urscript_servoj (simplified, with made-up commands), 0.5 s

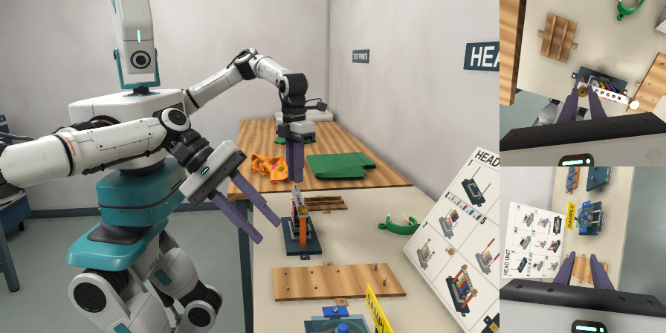R joints 132 80 -121 143 -121 79 152, 450 -326 185, 69 -15 -71, -72 -11 -68, 37. L joints 120 15 -116 85 -59 77 97, 482 58 150, 0 0 -100, 60 -80 0, 23. Torso joints 295. Base. Camera 544 -896 489, -19 93 -30, 98 18 -6
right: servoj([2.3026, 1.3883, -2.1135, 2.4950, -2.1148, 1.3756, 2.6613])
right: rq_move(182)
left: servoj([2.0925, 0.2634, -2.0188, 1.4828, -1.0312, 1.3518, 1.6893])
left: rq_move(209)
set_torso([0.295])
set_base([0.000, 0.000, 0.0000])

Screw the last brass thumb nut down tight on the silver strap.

left: servoj([2.0871, 0.2656, -2.0226, 1.4867, -1.0362, 1.3446, 1.6901])
left: rq_move(255)
set_base([0.000, 0.000, 0.0002])
